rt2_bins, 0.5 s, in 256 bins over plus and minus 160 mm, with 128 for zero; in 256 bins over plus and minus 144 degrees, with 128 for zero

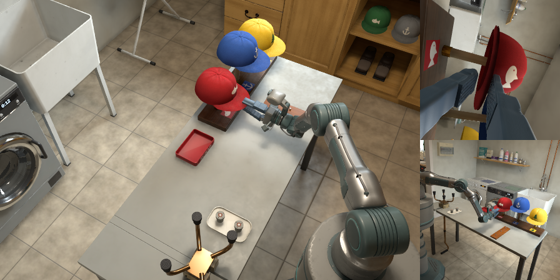R 737 -375 145, 97 21 10, -10 -2 100, 20. Base. Camera 67 609 1422, 40 -45 -80, -75 -66 0

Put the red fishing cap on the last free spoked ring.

0 72 116 146 128 128 128 85 128 128 128
